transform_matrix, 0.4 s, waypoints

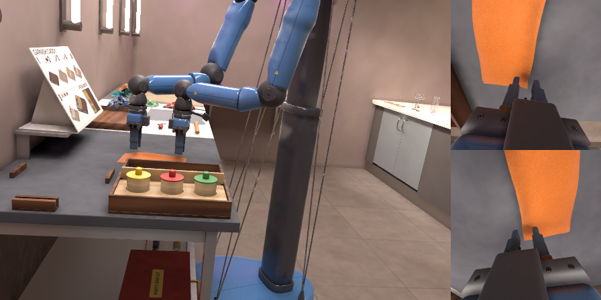R 519 -113 892, 1 1 -100, 44 90 1, 28. L 368 -38 892, 0 1 -100, -45 -89 -1, 28. Base. Camera 800 1308 1286, -40 -88 -26, -91 39 10
right matrix: -0.896 0.444 0.012 0.519 0.444 0.896 0.010 -0.113 -0.006 0.014 -1.000 0.892; gripper: 0.028
left matrix: 0.895 -0.447 0.005 0.368 -0.447 -0.894 0.014 -0.038 -0.002 -0.014 -1.000 0.892; gripper: 0.028
base: 0.000 0.000 0.000

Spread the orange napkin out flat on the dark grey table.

right matrix: -0.896 0.444 0.011 0.519 0.444 0.896 0.000 -0.116 -0.010 0.005 -1.000 0.863
left matrix: 0.895 -0.447 0.003 0.368 -0.447 -0.895 0.003 -0.041 0.001 -0.004 -1.000 0.864
